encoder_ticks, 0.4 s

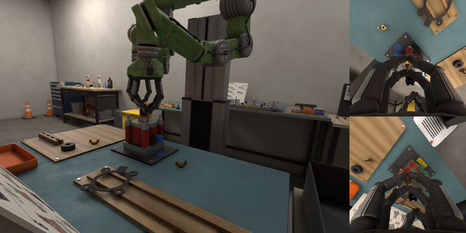R joints -22 -42 77 77 134 132 20, 394 -57 178, 10 9 -99, -70 71 -1, 0, tips 18 -6 146, 18 8 146, -18 6 146, -18 -8 146. L joints -16 -11 71 47 129 145 -85, 476 57 178, -10 -9 -99, 70 -71 0, 0, tips 19 6 146, 18 -8 146, -18 -8 146, -18 6 146. Torso joints 841. Base. Camera 889 427 263, -82 -53 -20, -55 84 3
1793,1573,2924,2925,3571,3555,2276,0,18,-6,146,18,8,146,-18,6,146,-18,-8,146,1870,1928,2856,2583,3521,3695,1078,0,19,6,146,18,-8,146,-18,-8,146,-18,6,146,841,0,0,2048

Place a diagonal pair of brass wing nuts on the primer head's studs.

1759,1587,2890,2933,3587,3532,2324,0,18,9,138,18,-16,133,-18,-17,134,-18,16,133,1847,1936,2818,2603,3545,3670,1121,0,19,-9,138,18,15,133,-18,15,134,-18,-16,133,841,0,0,2048
